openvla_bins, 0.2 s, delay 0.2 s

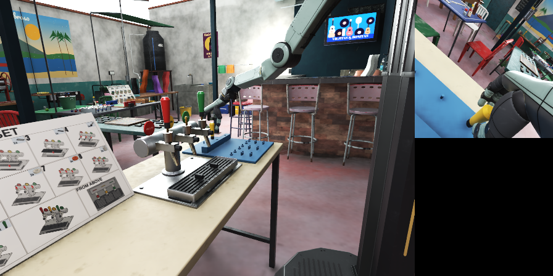R 27 -62 1360, 4 97 25, -93 -6 36, 35, tips 19 29 148, 31 83 150, 8 84 149, -13 49 80. Base. Camera 1149, -4 -97 -25

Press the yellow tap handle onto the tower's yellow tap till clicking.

128 128 128 128 128 128 58 128 129 128 128 126 128 128 127 128 128 128 128 128 128 128
